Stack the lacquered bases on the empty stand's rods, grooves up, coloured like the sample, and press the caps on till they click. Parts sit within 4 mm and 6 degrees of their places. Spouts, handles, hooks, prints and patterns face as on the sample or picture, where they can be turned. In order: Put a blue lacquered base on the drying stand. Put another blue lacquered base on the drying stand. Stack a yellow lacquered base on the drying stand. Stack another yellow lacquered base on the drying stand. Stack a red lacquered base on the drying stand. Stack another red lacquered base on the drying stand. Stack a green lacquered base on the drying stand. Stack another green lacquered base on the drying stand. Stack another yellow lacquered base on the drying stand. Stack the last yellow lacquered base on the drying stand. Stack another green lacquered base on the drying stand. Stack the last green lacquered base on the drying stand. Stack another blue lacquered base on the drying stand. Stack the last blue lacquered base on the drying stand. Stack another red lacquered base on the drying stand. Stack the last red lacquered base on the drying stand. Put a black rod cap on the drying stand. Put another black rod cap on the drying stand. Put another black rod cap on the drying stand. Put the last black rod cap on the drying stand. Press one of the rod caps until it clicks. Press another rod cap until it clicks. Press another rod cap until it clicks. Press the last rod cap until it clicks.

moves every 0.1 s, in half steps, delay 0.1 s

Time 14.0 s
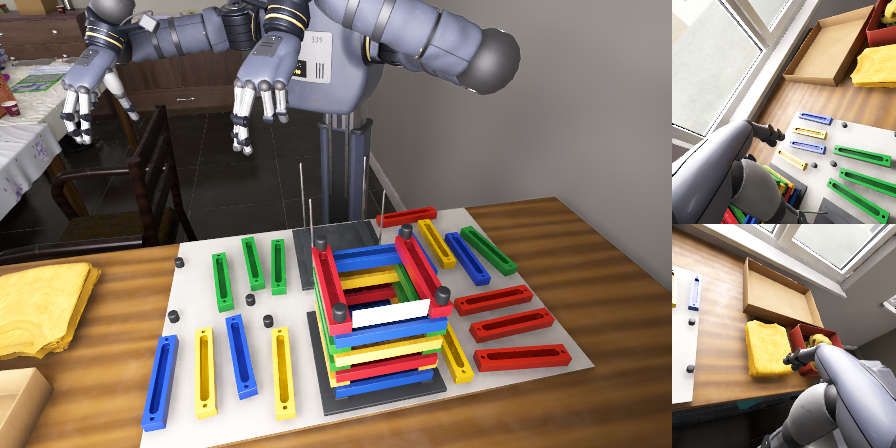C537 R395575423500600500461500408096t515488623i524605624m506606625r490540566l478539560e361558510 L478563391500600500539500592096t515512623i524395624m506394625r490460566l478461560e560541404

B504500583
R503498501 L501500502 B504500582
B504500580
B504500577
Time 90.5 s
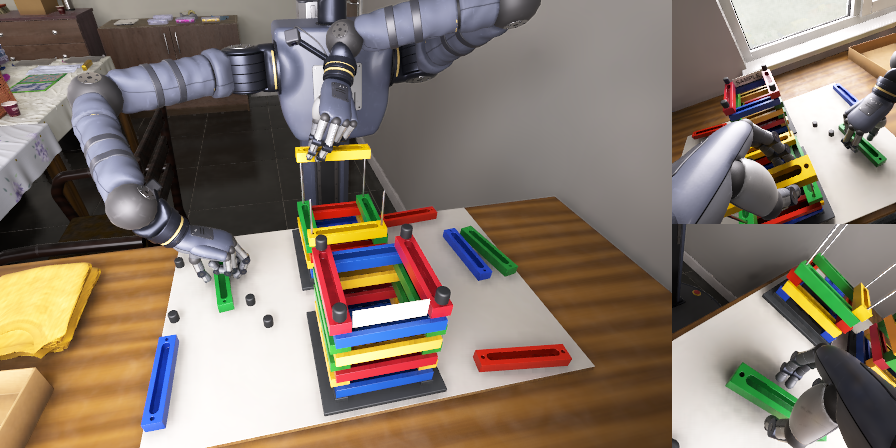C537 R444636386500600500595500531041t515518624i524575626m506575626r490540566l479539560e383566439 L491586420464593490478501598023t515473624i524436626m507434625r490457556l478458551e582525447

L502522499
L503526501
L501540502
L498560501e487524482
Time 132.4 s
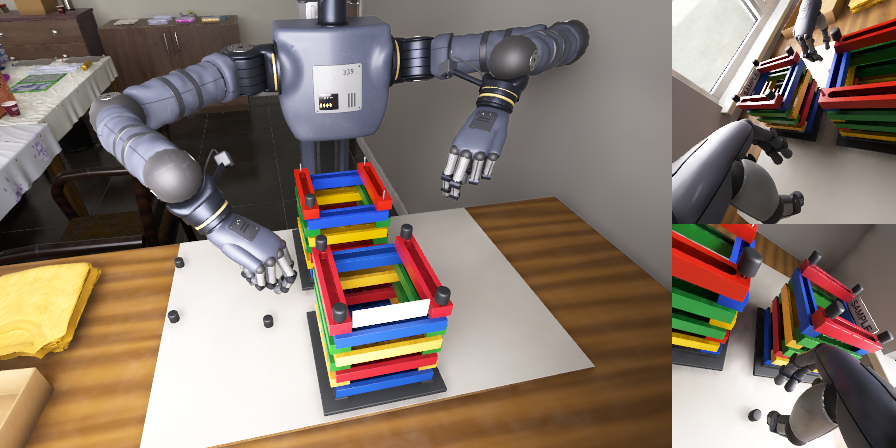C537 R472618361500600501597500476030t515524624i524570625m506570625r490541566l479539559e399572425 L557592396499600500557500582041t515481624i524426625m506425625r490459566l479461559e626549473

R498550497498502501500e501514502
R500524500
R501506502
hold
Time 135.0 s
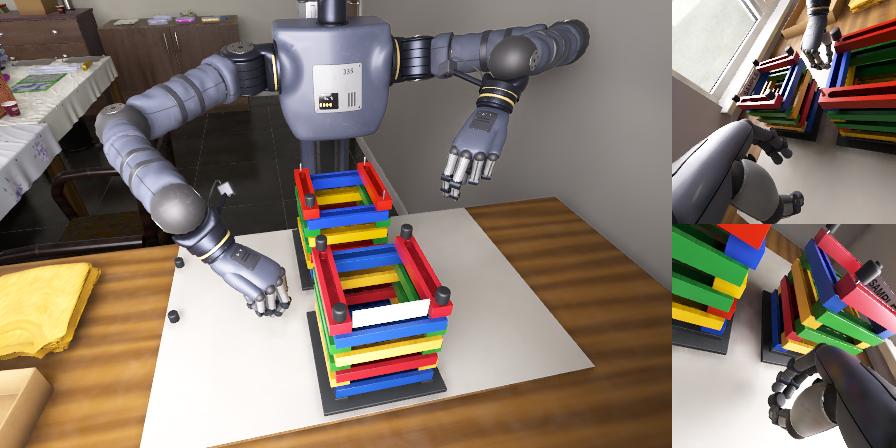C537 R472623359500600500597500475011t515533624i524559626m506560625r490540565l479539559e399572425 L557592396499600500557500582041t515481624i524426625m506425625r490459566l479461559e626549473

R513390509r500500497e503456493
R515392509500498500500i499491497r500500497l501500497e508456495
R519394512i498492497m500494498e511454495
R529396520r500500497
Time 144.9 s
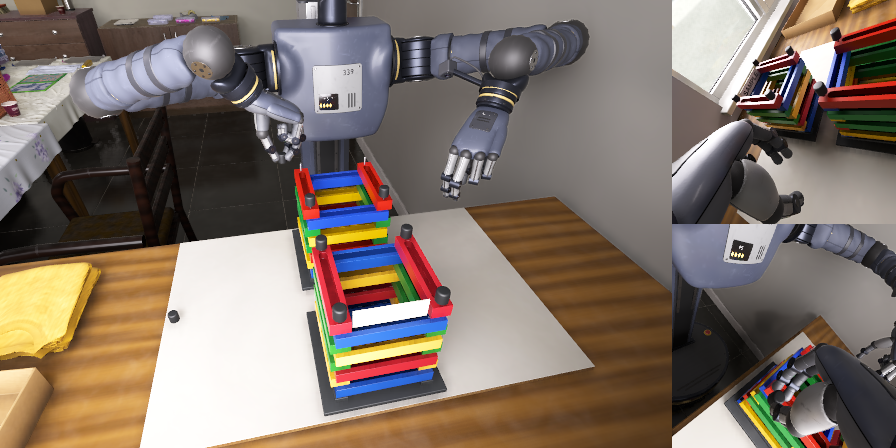C537 R480584418500600500586500551009t515534624i524560626m506557626r490541557l478541551e393560429 L557592396499600500557500582041t515481624i524426625m506425625r490459566l479461559e626549473

R521510508i498493497
R504504502
hold
hold
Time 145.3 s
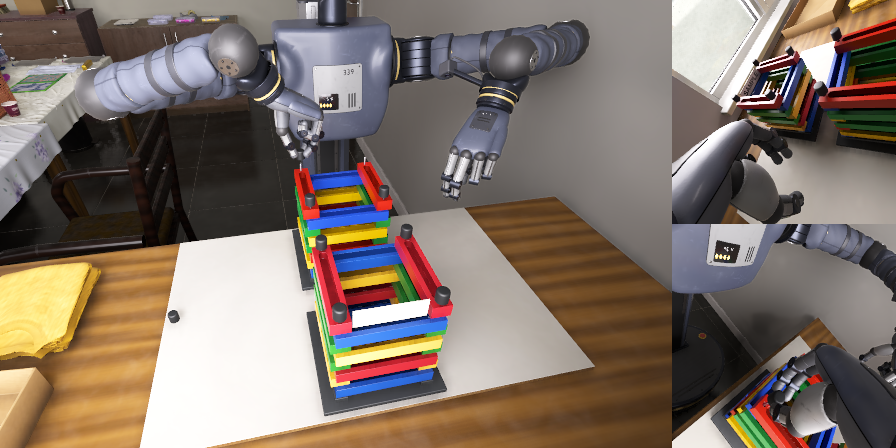C537 R484585419500600500586500551009t515534624i523560625m506557625r490543556l478542551e394561428 L557592396499600500557500582041t515481624i524426625m506425625r490459566l479461559e626549473

R501506497499500503500
R501510497500502504500
R501512497
R500512500
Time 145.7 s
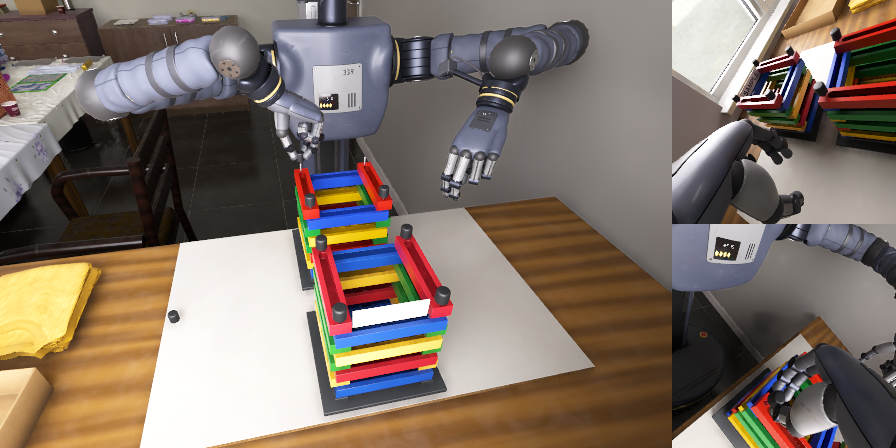C537 R484586419498600501586501550009t515534624i523560625m506557625r490543556l478542551e395561428 L557592396499600500557500582041t515481624i524426625m506425625r490459566l479461559e626549473

R500516500
R500516500
R500510500
hold
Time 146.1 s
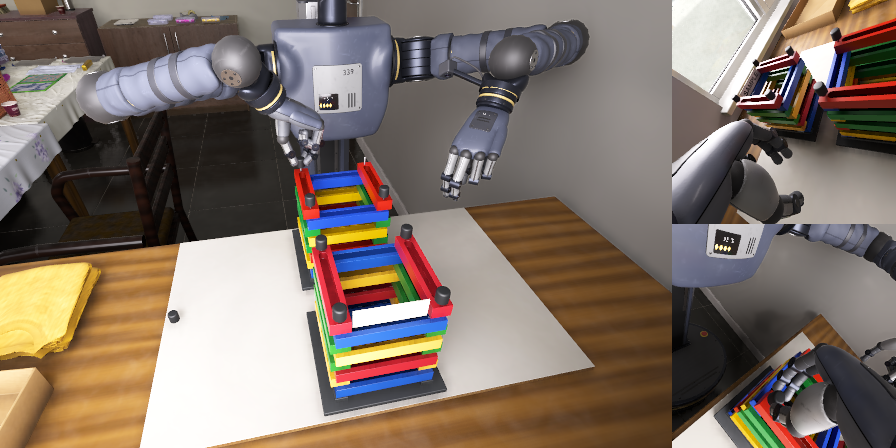C537 R484589419498600501586501550009t515534624i523560625m506557625r490543556l478542551e395562428 L557592396499600500557500582041t515481624i524426625m506425625r490459566l479461559e626549473

hold
hold
Rt500506498i500496499m500497499
R500500500501500502500t501500500i500500501m500499500
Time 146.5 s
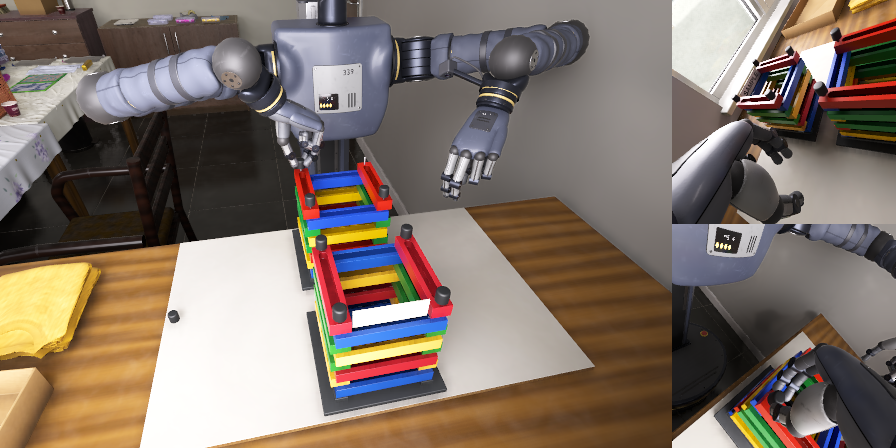C537 R484590419498600501586501551009t515534624i523560625m506557625r490543556l478542551e395562428 L557592396499600500557500582041t515481624i524426625m506425625r490459566l479461559e626549473

Rt500499500i500502500m500502500
R500496500t500498500i499503500m500503500
R500474500t500497500i500504500m500504500e504480500
R495454496499502498500t500492500i500508500m500511500r500499502l500499501
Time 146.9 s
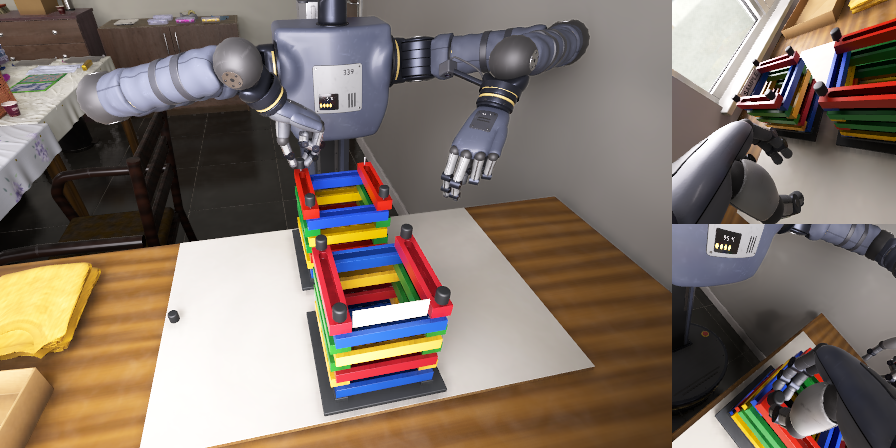C537 R484590419497600501586502551013t515532625i524562625m506558626r490543556l478542551e395562428 L557592396499600500557500582041t515481624i524426625m506425625r490459566l479461559e626549473

R474470474497510499500r500497503l501498505
R450502451500520500500i500504500r500499505l500499503
R435530437500524500500r500499503l501498505
R433546434499526498500r500500502l501499504
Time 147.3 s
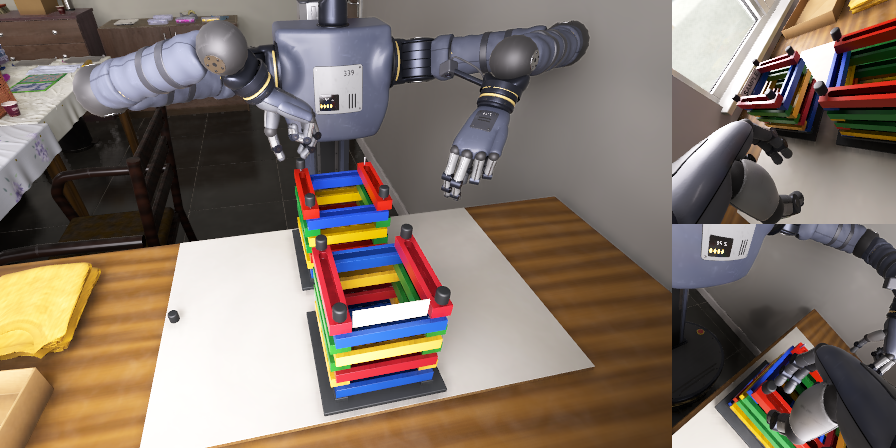C537 R479584413498600501590502544029t515525625i524569625m506569626r490541559l478540555e392560430 L557592397499600500557500582041t515481624i524426625m506425625r490459566l479461559e626550473

R435552434499526498500r500501504
R436552436500526500500r500500504e470516531
R436552436498526501500l500500502e476510527
R435552434498526501500e481512522
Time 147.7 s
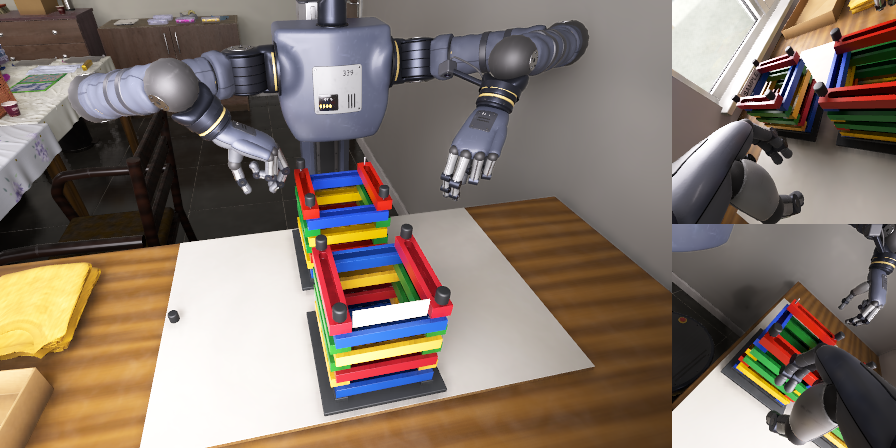C537 R463596397499600501597501523030t515524624i524569626m506569626r490541564l479539558e383565439 L557592396499600500557500582041t515481624i524426625m506425625r490459566l479461559e626549473

R434552435500526500500r500499501e484516520
R435552434499526498500r500499501e490514514
R436552436497526499500e491516513
R436552436498526501500e496510505
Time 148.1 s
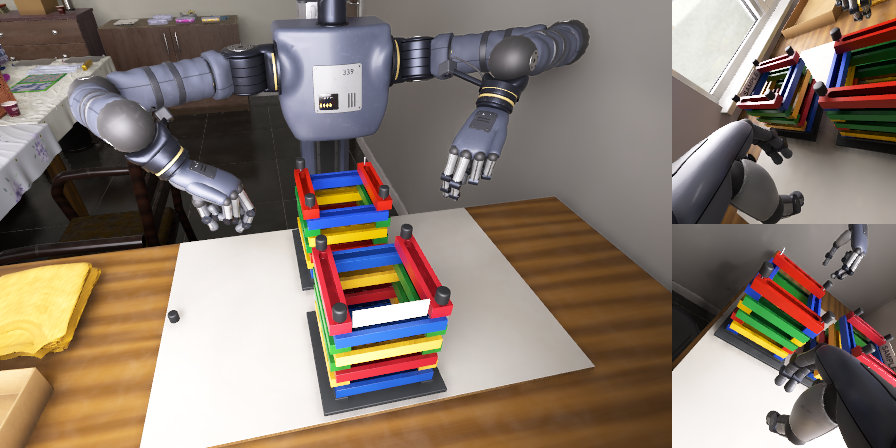C537 R451606385500600501600500506030t515524624i524569626m506569626r490540565l479539560e381568442 L557592396499600500557500582041t515481624i524426625m506425625r490459566l479461559e626549473

R436552436498526501500
R436550436497526499500
R437552438497524499500
R442554442498522501500
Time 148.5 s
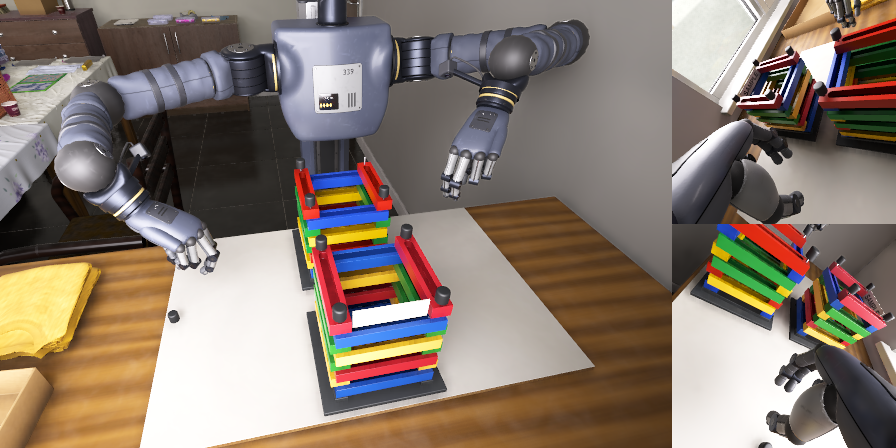C537 R437618371500600500599500487030t515524624i524569626m506569626r490540566l479539560e380571442 L557592396499600500557500582041t515481624i524426625m506425625r490459566l479461559e626549473

R462552462498516501500
R482544483498508501500
R495526496
hold
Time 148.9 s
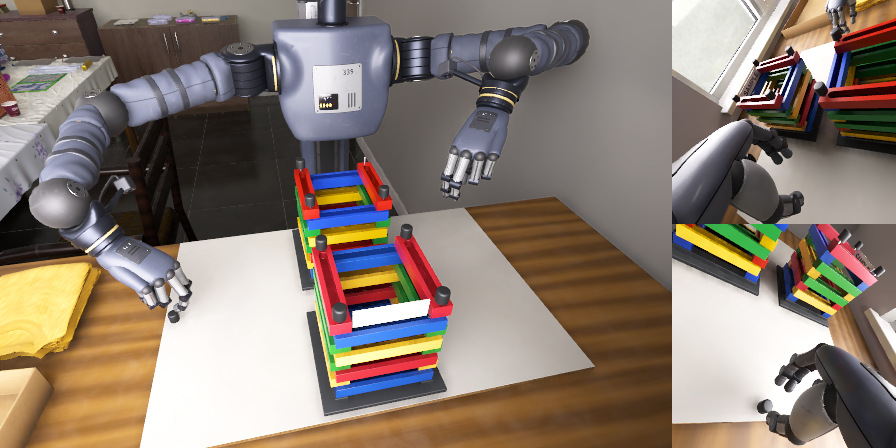C537 R428629362500600500597500475030t515524624i524569626m506569626r490540566l479539560e382575440 L557592396499600500557500582041t515481624i524426625m506425625r490459566l479461559e626549473

R503500501500500500500
hold
R500502500
R500514500
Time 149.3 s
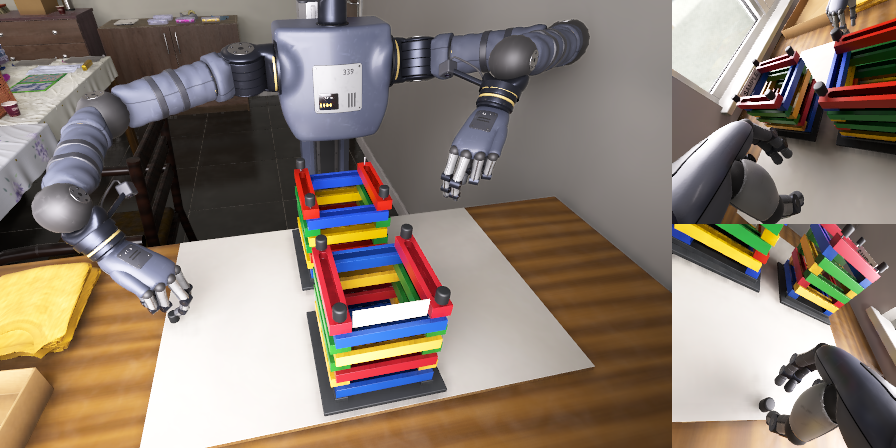C537 R428630362500600500597500475030t515524624i524569626m506569626r490540566l479539560e382575440 L557592396499600500557500582041t515481624i524426625m506425625r490459566l479461559e626549473

R500526500
R502532499
R499528498
R500518500
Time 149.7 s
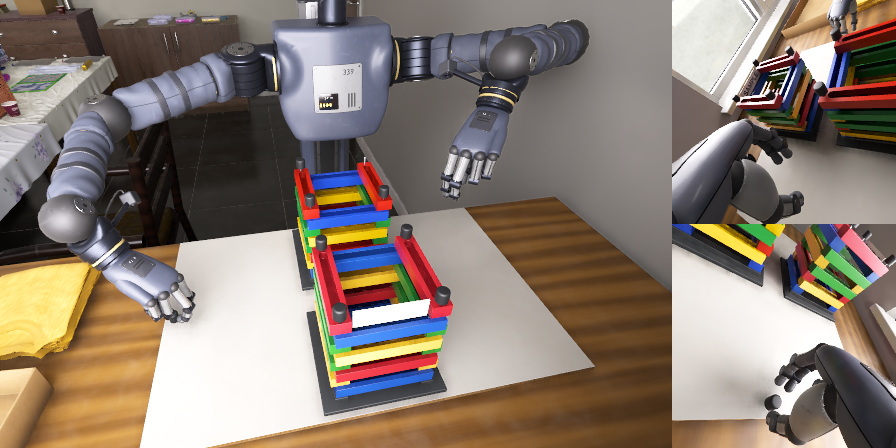C537 R428635362500600500597500475030t515524624i524569626m506569626r490540566l479539560e383577440 L557592396499600500557500582041t515481624i524426625m506425625r490459566l479461559e626549473

hold
hold
hold
Rt500506500i500494500m500494500
R500498500502500499500
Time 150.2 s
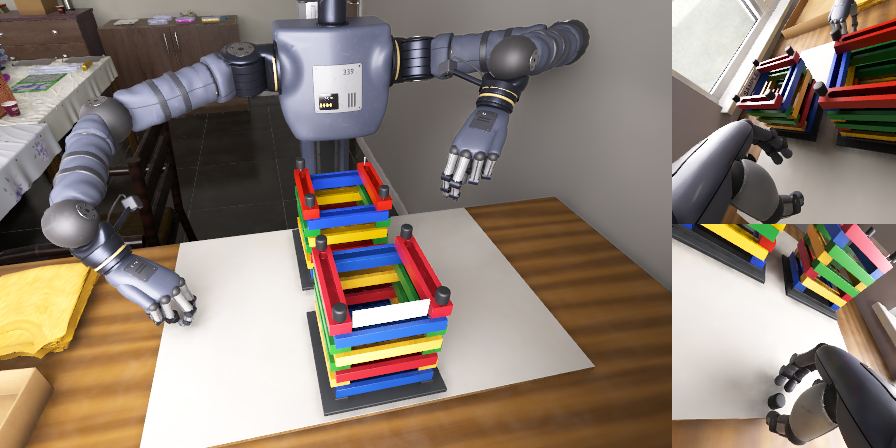C537 R428637362500600500597500475029t515525625i524568626m506568626r490540566l479539560e383578440 L557592396499600500557500582041t515481624i524426625m506425625r490459566l479461559e626549473

Ri500494500m500494500
R500500500t500505500i500494500m500494500
Rt500504500i500494500m500494500
Rt500505500i500494500m500494500
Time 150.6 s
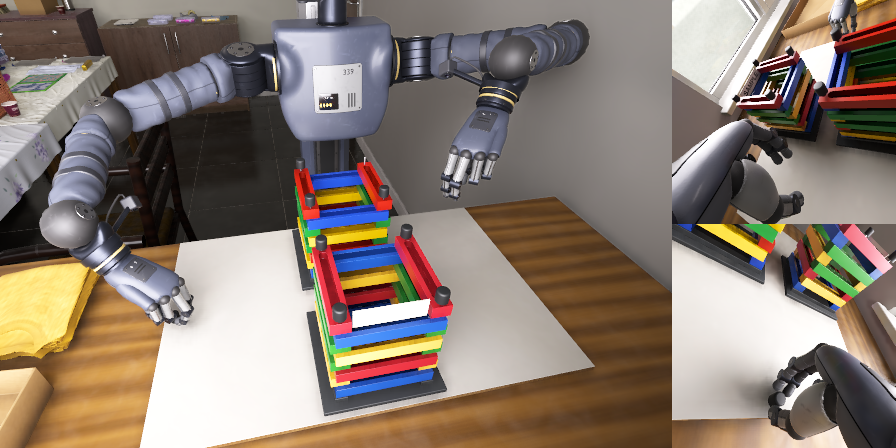C537 R428637362500600500597500475014t515531625i524560626m506560626r490540566l479539560e383578439 L557592396499600500557500582041t515481624i524426625m506425625r490459566l479461559e626549473

Rt500501499i500497499m500498499
R500496500t501507498i499497499m500497498l500500499
R500472500t501514495i499494497m500495496r500500497l500500497
R505444504498500501500t502519494i498492497m500493496l501500497e492474505
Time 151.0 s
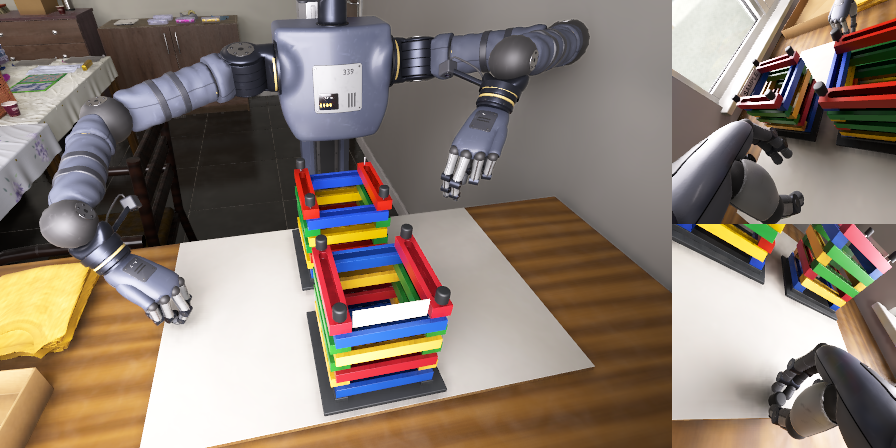C537 R428635362500600501597500475011t515533624i524559626m506558625r490540565l478539559e383577439 L557592396499600500557500582041t515481624i524426625m506425625r490459566l479461559e626549473

R523424518t501517494
R545416533r500500497l501501497
R563420543
R569428549i499491497r500500497
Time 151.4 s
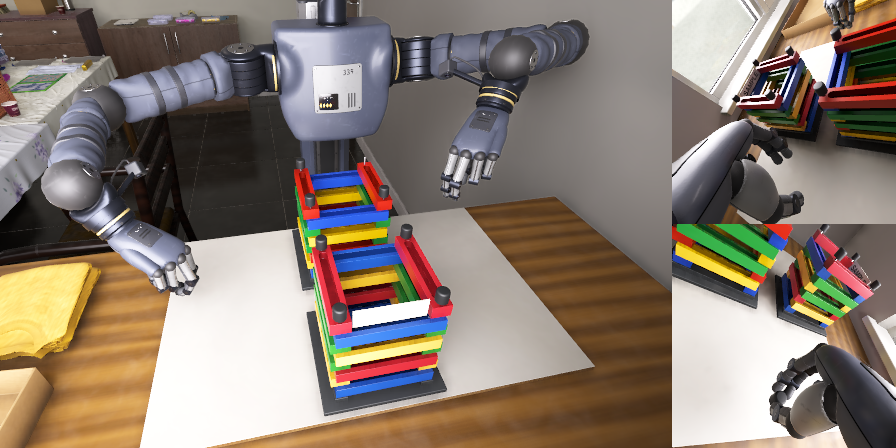C537 R437618368500600499597500475009t515534624i523559625m506558625r491540561l479540555e380571442 L557592396499600500557500582041t515481624i524426625m506425625r490459566l479461559e626549473

R571432553m499492497r500500497l500500498
R571430553
R572430551e504478495
R572432551t502515495r499501498l500501498e508474490
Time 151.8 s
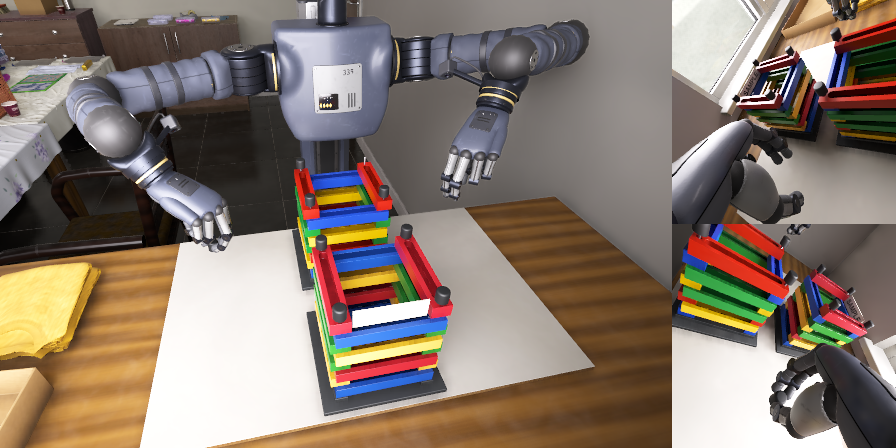C537 R452603379500600499597500475009t515534624i524558625m506558625r491540558l479540553e380567443 L557592396499600500557500582041t515481624i524426625m506425625r490459566l479461559e626549473

R574434550e512476485
R575438552e518476479
R577444555
R581452558m500493497r500502499l500501499
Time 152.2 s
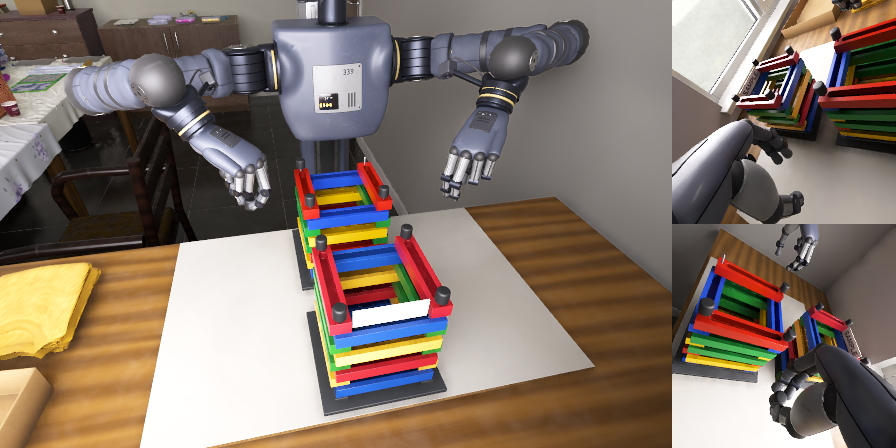C537 R466591389500600500597500475009t515534624i524558625m506558625r490541557l479541552e382563441 L557592396499600500557500582041t515481624i524426625m506425625r490459566l479461559e626549473

R585464560
R587472564
R590484564e540470466
R590492564
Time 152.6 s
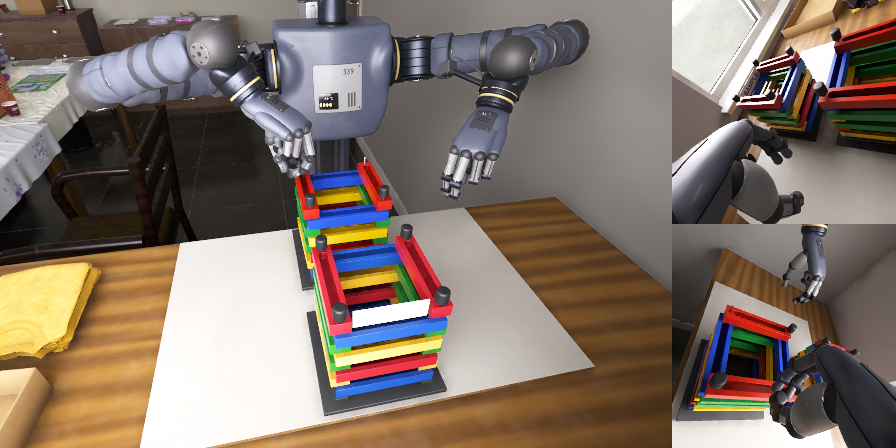C537 R484583402500600500597500475009t515534624i524558625m506558625r490542556l478542551e388558434 L557592396499600500557500582041t515481624i524426625m506425625r490459566l479461559e626549473

R590498564
R590500564
R589502562
R583504561
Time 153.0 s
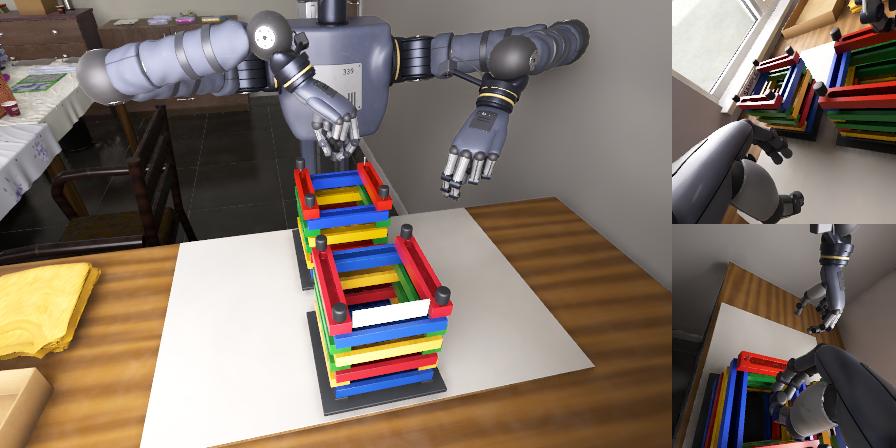C537 R506583417499600500597500475009t515534624i524558625m506558625r490543556l478542551e404551423 L557592396499600500557500582041t515481624i524426625m506425625r490459566l479461559e626549473

R566508548e560476475
R547512534
R523508518
hold
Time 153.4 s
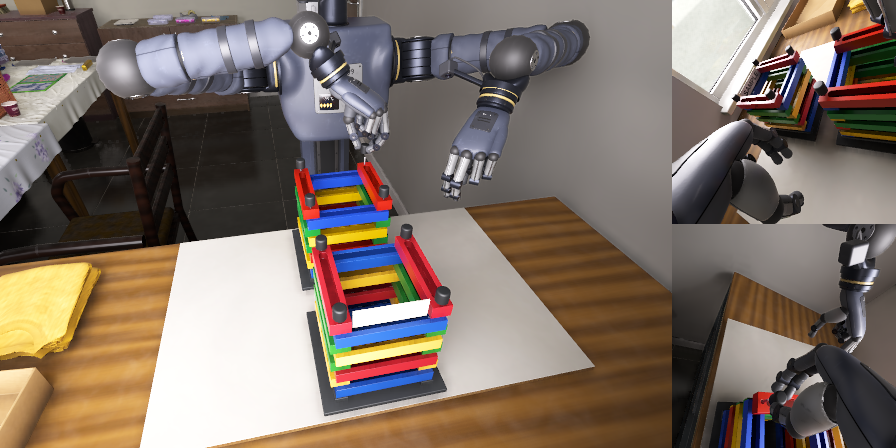C537 R517585425499600500597501475009t515534624i524558625m506558625r490543556l478542551e414547419 L557592396499600500557500582041t515481624i524426625m506425625r490459566l479461559e626549473

hold
hold
R499506498505500497500
R499512498508500497500
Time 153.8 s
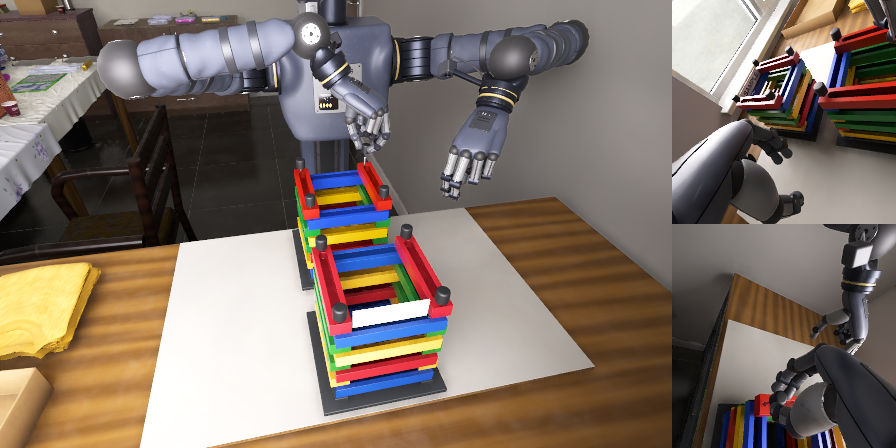C537 R517585425500600500597500475009t515534624i524558625m506558625r490543556l478542551e415547418 L557592396499600500557500582041t515481624i524426625m506425625r490459566l479461559e626549473

R498514497506500499500
R499514498
R500516500
R501516502
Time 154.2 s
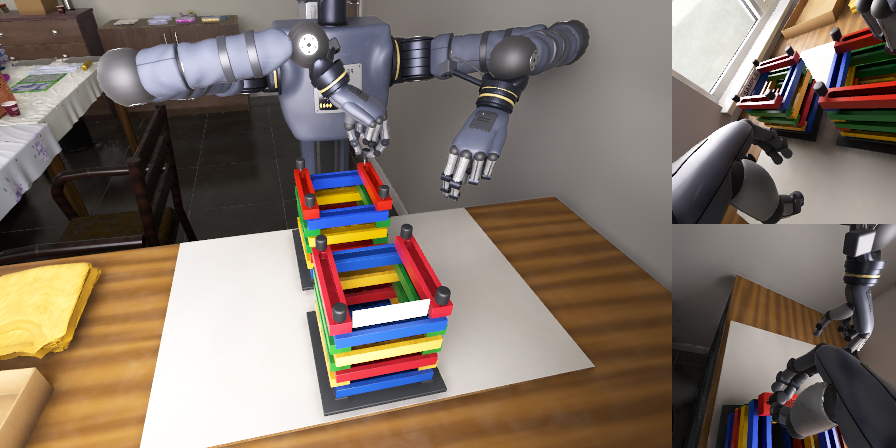C537 R517588425501600504597500475009t515534624i524558625m506558625r490543556l478542551e413550418 L557592396499600500557500582041t515481624i524426625m506425625r490459566l479461559e626549473

R500510500
hold
hold
Rt501512497i498493498m500495498 L518490484500490500500
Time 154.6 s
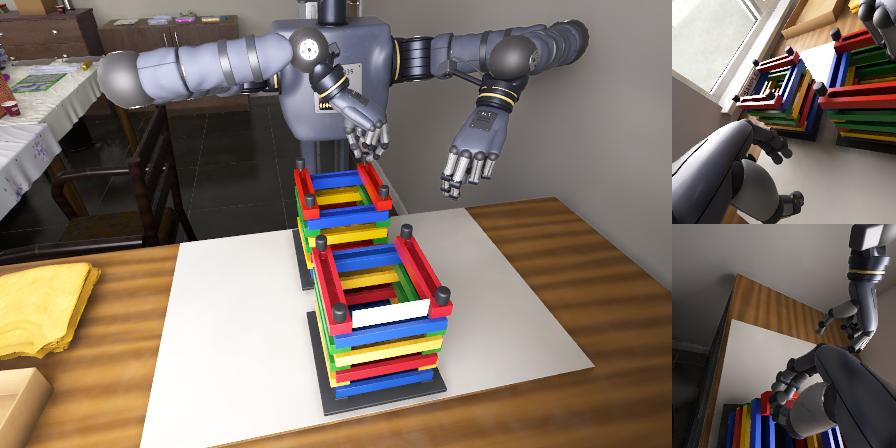C537 R517590425501600504597500475009t515534624i524558625m506558625r490543556l478542551e413551418 L557592396499600500557500582041t515481624i524426625m506425625r490459566l479461559e626549473

R502502499502500499500t500504499i499498499m500498499 L537476465500478500500
Rt500499500i500501500m500501500 L553466448500470500500
R499498498t500498500i500503500m500502500 L561462443500466500500
R500480500t500498499i500504500m500504500 L554466450499470498500
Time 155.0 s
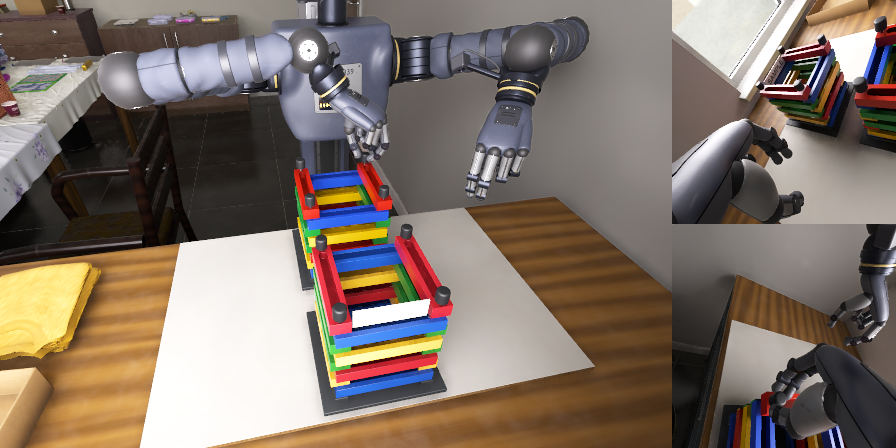C537 R517590425502600505597500475013t515531624i524560625m506559625r490543556l478542551e413552418 L567585387499600500540500592041t516481624i524426625m506425625r490459566l479461559e625547472

R500460500498500501500t500497500i500504500m500505500 L539474464499478498500e490482492
R501452502t500489500i500513500m500513500r500500503l500498504 L520486483e492484495
R499458503t500489500i500513500m500513500r500499504l500499503 L507496496500496500500e497494499
R498476501t500491500r500498507l501498506
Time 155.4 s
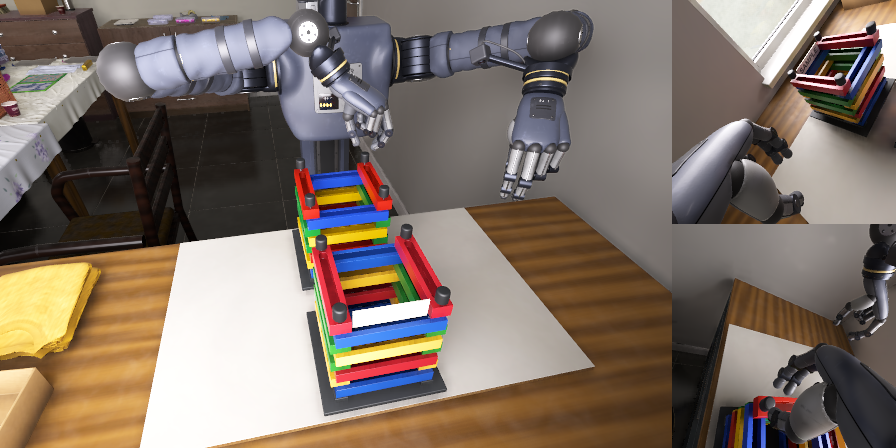C537 R517582425501600504597500475028t515525624i524568625m506568625r490542558l478541553e414548419 L572582382500600500530500595041t516481624i524426625m506425625r490459566l479461559e624545471

Rr500499504l500500503
Rr500500504l500500503
Rr500500502l500500502
hold
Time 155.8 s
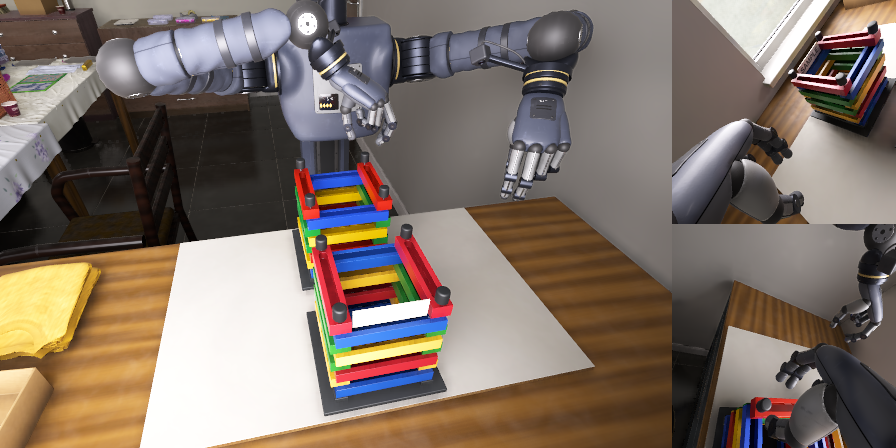C537 R517580425501600504597500475041t515519624i524575625m506575625r490541563l478540557e414547419 L572582382500600500530500595041t516481624i524426625m506425625r490459566l479461559e624545471

Rt515507501i500511500m500505501r500499503
Rt540526494i502532496m500521503r500498517l501499505
Rt552547478i502554483m500555495r496524549l497506530
Rt538562461i502551477m499561486r493576548l487541545
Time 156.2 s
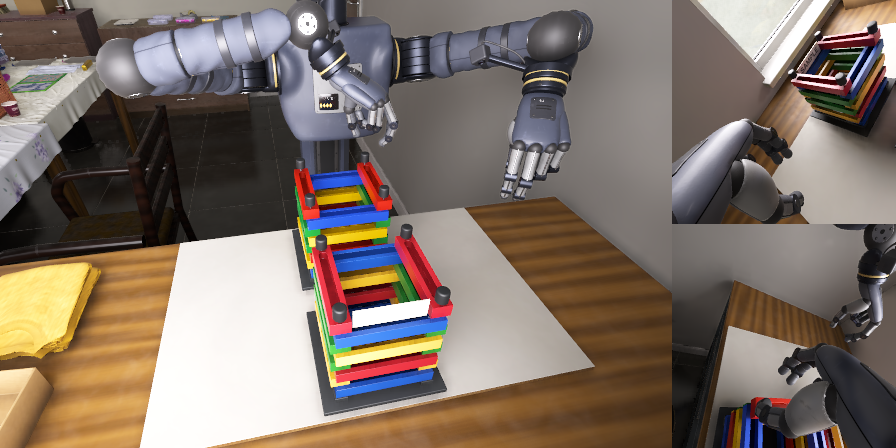C537 R517580425501600504597500475047t553540620i526606622m506598629r490539585l481539567e414547419 L572582382500600500530500595041t516481624i524426625m506425625r490459566l479461559e624545471

Rt504564454i501536477m498549480r493599520l478575527
Rt486544468r496579489l482572502
Rt489519485i500508492m499511491l495547482
Rt492505498m500508491r500510491l501513491
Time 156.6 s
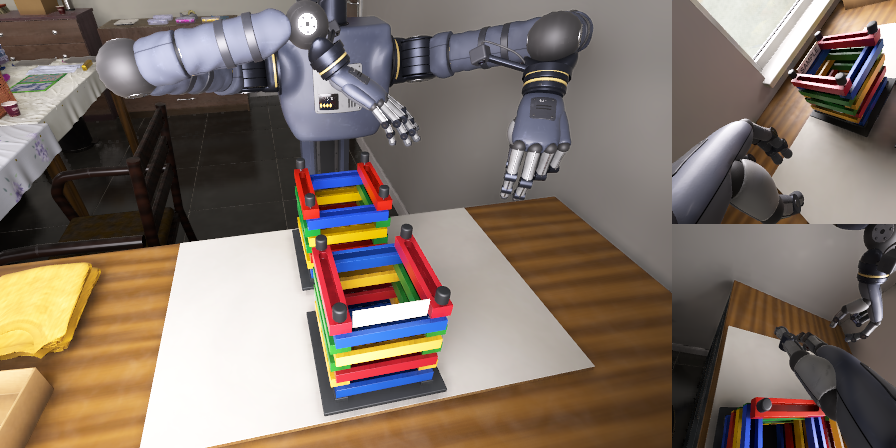C537 R517580425501600504597500475027t561601575i527641600m504646609r483636606l459612595e414547419 L572582382500600500530500595041t516481624i524426625m506425625r490459566l479461559e624545471

R502502496499500498500t496501501r500507493l501507493
R511512479497502492500l501504496
R519524459495504484500
R529536441492504476500t500501499e488538496
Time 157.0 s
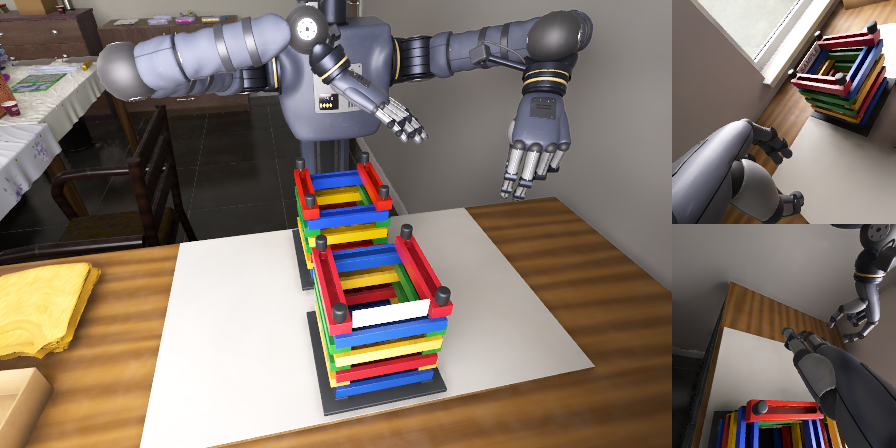C537 R519583421507600502596494474030t555603576i527643597m504653602r483645598l460623585e413550418 L572582382500600500530500595041t516481624i524426625m506425625r490459566l479461559e624545471

R535542431490504473500
R537544427489506471500
R538546425488506470500
R538546425486506471500t501500500
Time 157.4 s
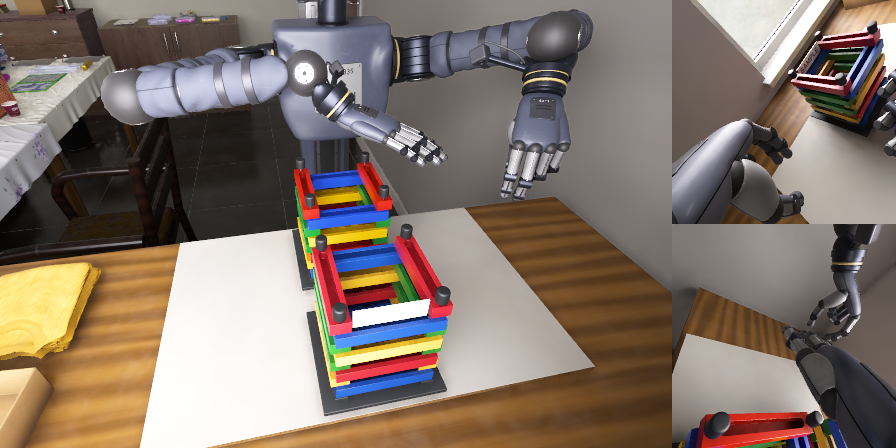C537 R527591407525597495593475472029t556604574i527643597m504653602r483645597l460623585e412558417 L572582382500600500530500595041t516481624i524426625m506425625r490459566l479461559e624545471

R535548428487506472500
R531552440490506476500
R523554457491504482500
R514550477495502489500t498501500
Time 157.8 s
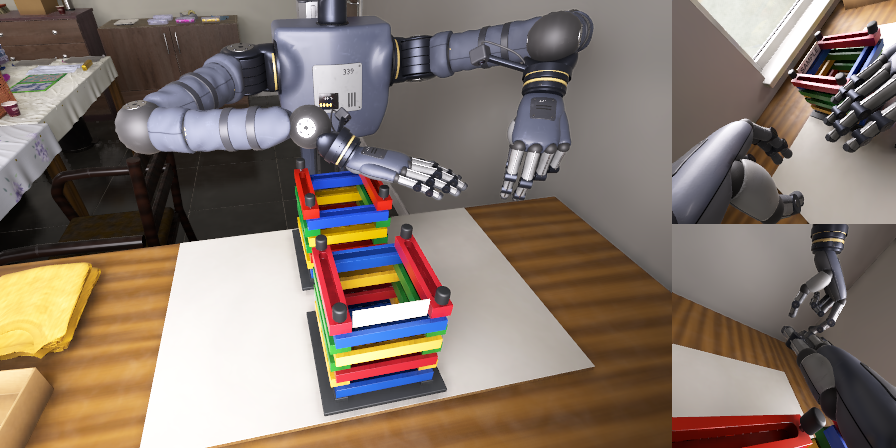C537 R535601393542590486585456471030t558603574i527643597m504653602r483645597l460623585e414572416 L572582382500600500530500595041t516481624i524426625m506425625r490459566l479461559e624545471

R505544490
R501534497
R501528497t500500499
R501530494t501500500
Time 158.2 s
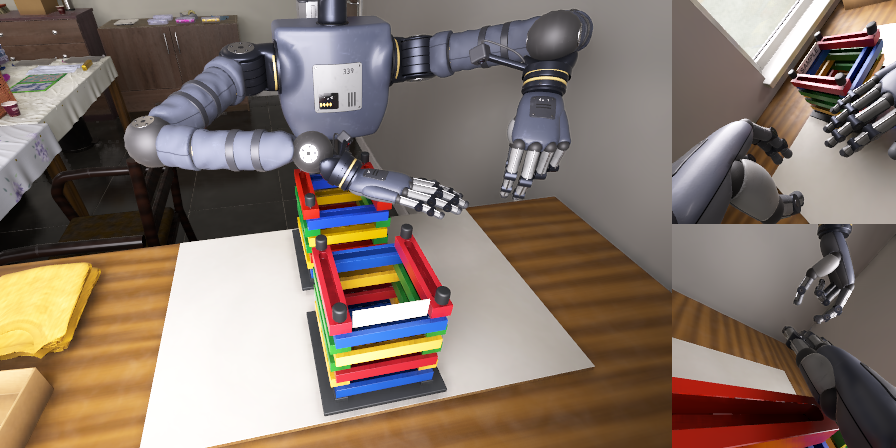C537 R536609391545588484583453471029t556604574i527643597m504653602r483645597l460623585e415580417 L572582382500600500530500595041t516481624i524426625m506425625r490459566l479461559e624544471

R501538494t499500500e501514502
R502538496e501514502
hold
hold
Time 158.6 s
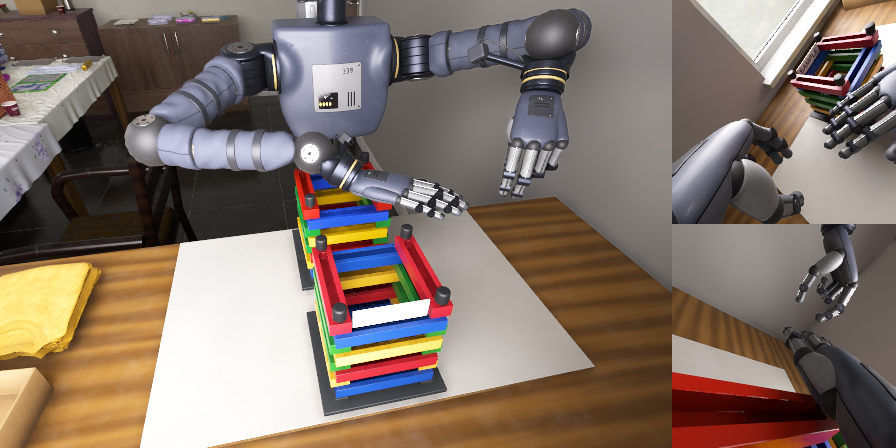C537 R536609391543589484584454472029t555604574i527643597m504653602r483645597l460623585e416579416 L572582383500600500530500595041t516481624i524426625m506425625r490459566l479461559e624545471

R501536494502500496500t499501500
Rt498501500
Rt499500500
R501532494
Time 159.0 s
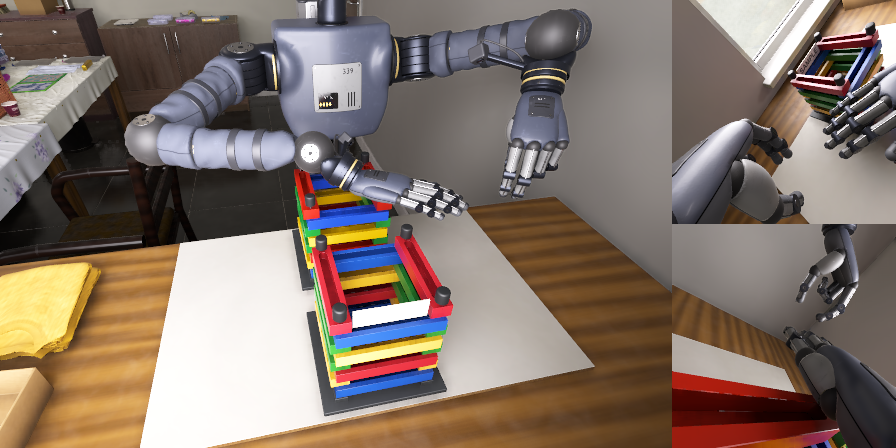C537 R536609391543589483584454472029t554604574i527643597m504653602r483645597l460623585e416579416 L572582383500600500530500595041t516481624i524426625m506425625r490459566l479461559e624545471

R501514494t501500500
R498492497
R498468504501494494500
R495448515501488494500
